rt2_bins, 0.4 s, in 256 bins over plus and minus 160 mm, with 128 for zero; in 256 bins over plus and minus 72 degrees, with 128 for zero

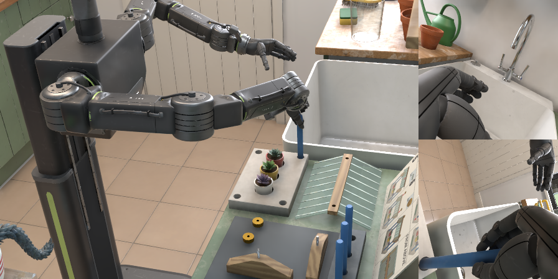R 549 153 144, 30 20 -93, -45 89 5, 9, tips 13 28 105, 20 51 105, 5 49 105, -8 35 48, -19 35 43. L 447 396 206, 70 -58 -43, -68 -73 -12, 81, tips 13 10 103, 18 -89 104, 3 -90 105, -11 -90 102, -24 -88 86. Base. Camera 820 -1308 1043, -29 79 -53, 95 29 -8

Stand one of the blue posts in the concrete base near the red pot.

0 128 128 131 128 128 128 220 127 121 130 128 134 129 128 131 129 128 128 128 128 128 128 128 128 128 128 128 128 0 128 128 128 128 128 128 128 128 128 128 128 128 128 128 128 128 128 128
